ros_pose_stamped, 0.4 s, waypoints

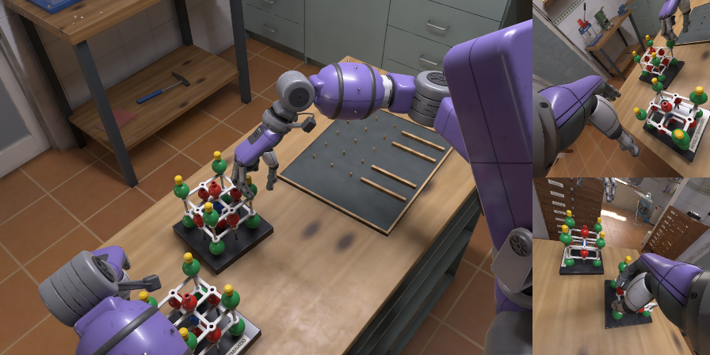R 551 -218 200, -14 18 -97, 79 61 0, 29, tips 15 25 125, 24 69 126, 6 69 125, -10 40 66. L 645 132 276, 0 0 -100, -62 79 0, 96, tips 15 12 123, 21 -106 124, 4 -106 125, -13 -107 122. Base. Camera 246 419 978, 28 -63 -73, -93 -35 -6
right_pose: {position: {x: 0.5508, y: -0.2179, z: 0.1995}, orientation: {x: -0.440, y: -0.891, z: -0.050, w: 0.103}}
right_gripper: {position: 0.0292}
right_thumb: {thumb_x: 0.0147, thumb_y: 0.0247, thumb_z: 0.1247}
right_index: {index_x: 0.0240, index_y: 0.0688, index_z: 0.1259}
right_middle: {middle_x: 0.0065, middle_y: 0.0690, middle_z: 0.1255}
right_ring: {ring_x: -0.0100, ring_y: 0.0402, ring_z: 0.0657}
left_pose: {position: {x: 0.6448, y: 0.1317, z: 0.2764}, orientation: {x: -0.326, y: 0.945, z: 0.000, w: 0.000}}
left_gripper: {position: 0.0960}
left_thumb: {thumb_x: 0.0151, thumb_y: 0.0120, thumb_z: 0.1231}
left_index: {index_x: 0.0211, index_y: -0.1057, index_z: 0.1242}
left_middle: {middle_x: 0.0040, middle_y: -0.1062, middle_z: 0.1253}
left_ring: {ring_x: -0.0125, ring_y: -0.1069, ring_z: 0.1215}
base: {forward: 0.0000, left: 0.0000, turn_left: 0.000}

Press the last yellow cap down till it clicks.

right_pose: {position: {x: 0.5447, y: -0.2235, z: 0.1842}, orientation: {x: -0.439, y: -0.891, z: -0.051, w: 0.105}}
right_thumb: {thumb_x: 0.0148, thumb_y: 0.0246, thumb_z: 0.1247}
right_index: {index_x: 0.0239, index_y: 0.0689, index_z: 0.1259}
right_middle: {middle_x: 0.0060, middle_y: 0.0697, middle_z: 0.1255}
right_ring: {ring_x: -0.0099, ring_y: 0.0402, ring_z: 0.0658}
left_pose: {position: {x: 0.6448, y: 0.1319, z: 0.2766}, orientation: {x: -0.326, y: 0.945, z: 0.000, w: 0.000}}
